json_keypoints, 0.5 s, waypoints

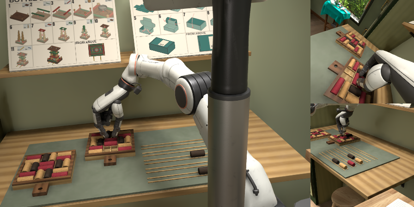R 737 241 75, 3 0 -100, 16 99 0, 0, tips 21 51 177, 22 82 178, 9 62 106, -14 57 94, -30 56 85. Base. Camera -401 340 629, 90 -23 -36, -27 -96 -6
{"arm": {"points": [734.3, 241.5, 195.0, 735.7, 231.4, 75.0, 738.9, 251.2, 75.1], "thumb": [21.3, 50.5, 176.8], "index": [22.5, 82.0, 178.0], "middle": [8.8, 61.6, 105.7], "ring": [-14.1, 57.0, 93.8], "little": [-30.4, 55.5, 84.9]}, "base": [0.0, 0.0, 0.000]}

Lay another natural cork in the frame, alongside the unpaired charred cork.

{"arm": {"points": [724.6, 224.7, 201.6, 725.2, 210.2, 81.6, 729.9, 238.9, 81.6], "thumb": [21.3, 42.5, 176.8], "index": [21.5, 91.0, 178.0], "middle": [8.5, 61.8, 106.0], "little": [-30.0, 55.5, 85.1]}, "base": [-0.1, 0.0, 0.000]}
